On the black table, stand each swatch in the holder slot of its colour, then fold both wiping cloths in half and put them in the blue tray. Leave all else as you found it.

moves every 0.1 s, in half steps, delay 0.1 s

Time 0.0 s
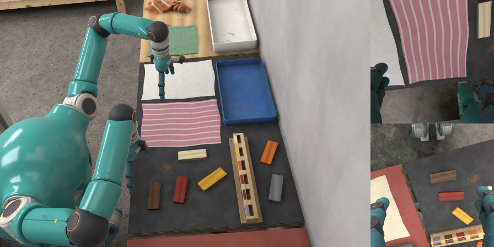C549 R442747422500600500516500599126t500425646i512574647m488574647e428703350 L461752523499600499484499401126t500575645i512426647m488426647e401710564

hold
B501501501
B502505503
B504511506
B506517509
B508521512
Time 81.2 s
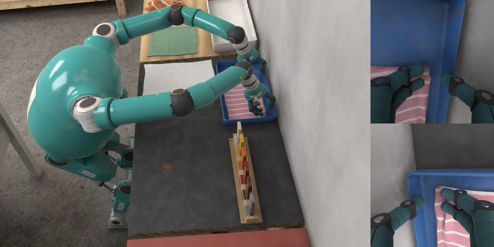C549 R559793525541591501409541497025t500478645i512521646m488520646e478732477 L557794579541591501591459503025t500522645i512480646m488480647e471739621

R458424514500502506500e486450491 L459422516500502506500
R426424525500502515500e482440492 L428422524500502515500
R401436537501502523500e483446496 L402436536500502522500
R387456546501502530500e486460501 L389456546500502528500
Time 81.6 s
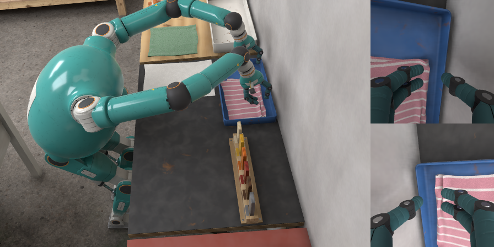C549 R550778528536593501407536498026t500478645i512521646m488521646e475723476 L550778581536593500593464502026t500522645i512479647m488479647e468731627

R382474550501504530500e489470504 L383472552501504530500
R381486553500502528500e493478509 L381484553501504530500
R380494556499502526500e494482513 L380492556500502528500
R378502556501502523500e496486512 L380500556501502523500
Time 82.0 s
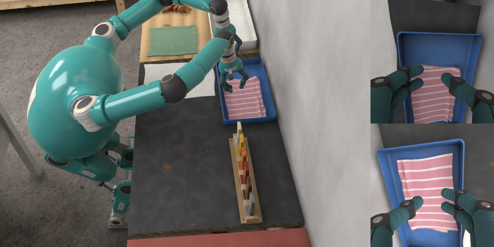C549 R525771538517598500402517500026t500478645i512521646m488521646e472715476 L525771592518598500598482500026t500522645i512479647m488479647e459725642

R376506557501502519500e496488512 L379506558502502521500
R376510557500502517500e497490519 L376510557500502517500
R376514557501500514500e496488523 L378514556500500515500
R378516556500500511500e494486528 L380516556500500511500
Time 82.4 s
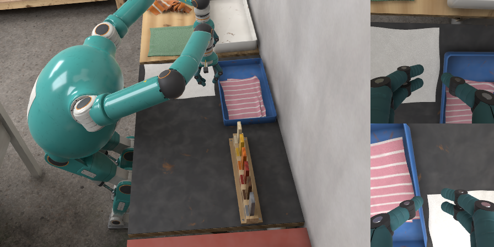C549 R499772549504600500400504501026t500478645i512521646m488521646e471712479 L499772604504600500600496499026t500522645i512479647m488479647e445724658

R389516550e495488532 L389516550500500506500
R401514543e493488533 L401516543
R421510535e494488528 L421514535
R443510525e496494523 L443512525501500504500
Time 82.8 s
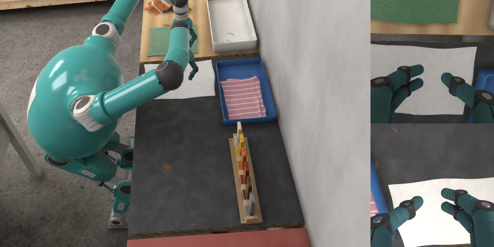C549 R474775559500600500400500501026t500478645i512521646m488521646e470709485 L475775614500600500600500499026t500522645i512479647m488479647e425725670

R471504514e498496512 L470506512
R491504504501500502500 L491502504
hold
L500500500
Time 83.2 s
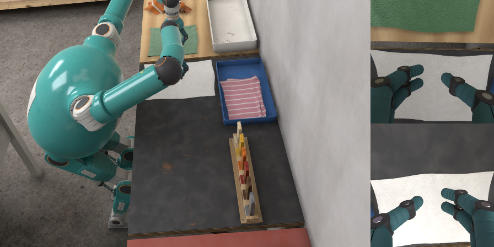C549 R466776563499600500400499501026t500478645i512521646m488521646e469708489 L467776618499600500600501499026t500522645i512479647m488479647e417725673

R499502498t500496500i500504500m500505500 L500504500t500504500i500495500m500496500
R497518497t500487500i500513500m500513500 L495520498t500513500i500487500m500487500
R495538493500498500500t500483500i500517500m500517500 L491538493t500517500i500483500m500483500
R493554492 L488554492500498500500
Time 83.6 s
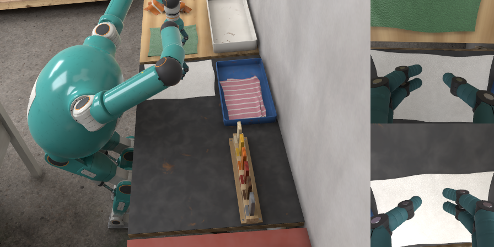C549 R466778562499600500400499501036t500473646i512526646m488526647e470709488 L467778617499600500600501499036t500527645i512474647m488475647e417725673

R493562494e510522503 L491562493
R494564496e509520505 L491564495
R497558497 L494560496
R497552499 L497552499
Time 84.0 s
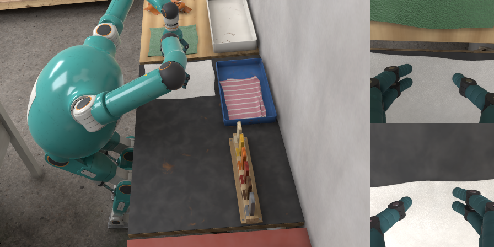C549 R465790561499600500400499500061t500460645i512538646m488538646e472714489 L465791616498600500600502500061t500540645i512462647m488462647e418727674

R500542500 L500544500500498500500
R500532500 L500532500
R500522500 L500522500
R500512500 L500512500
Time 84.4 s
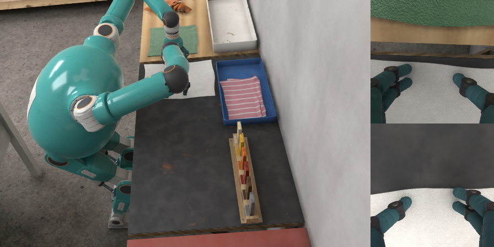C549 R464800561499600500400499500062t500460645i512539646m488538646e474719490 L464801616498600500600502501061t500540645i512462647m488462647e419729674

R500506500500498500500
hold
Li500499500m500499500
Rt500504500i500496500m500496500 Lt500496500i500504500m500504500
R498504501t500505500i500495500m500495500 Lt500495500i500505500m500505500
L497506499
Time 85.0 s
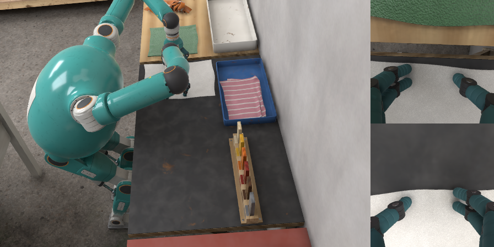C549 R464801561499600500400499500061t500460645i512538646m488538646e474719490 L464801616499600500600501501061t500540645i512462646m488462647e419730674

Rt500505500i500495500m500495500 Li500505500m500505500
Rt500505500i500495500m500495500 Lt500500501i500505500m500505500
Rt500505500 Lm500505500
Rt500505500i500495500m500495500 L500506500i500500501m500505500
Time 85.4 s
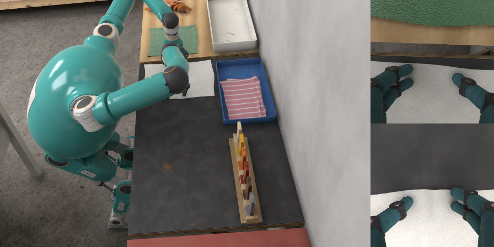C549 R464801561499600500400499500055t500463646i512534646m488535646e474719490 L464801616499600500600501500059t500539646i512464647m488464647e419730674

Rt500505500i500495500m500495500 Li500499500m500505500
Rt500505500i500495500m500495500 Lm500505500
Rt500501500i500495500m500495500 Lm500505500
Ri500495500m500495500 Lm500505500
